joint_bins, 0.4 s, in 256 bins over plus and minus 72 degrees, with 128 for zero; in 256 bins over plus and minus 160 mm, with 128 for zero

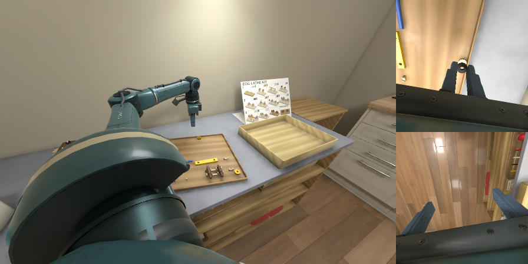R joints 126 22 -104 78 -57 97 -126, 479 -95 334, 0 0 -100, 0 100 0, 110. L joints 80 85 -77 74 88 -93 -36, 390 613 127, 0 0 -100, 42 91 0, 18. Torso joints 368. Base. Head 57 34. Camera 77 74 495, 45 69 -57, 84 -54 0

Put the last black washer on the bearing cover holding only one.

128 128 128 128 128 128 128 255 124 155 129 139 134 130 108 0 128 128 128 128 128 128
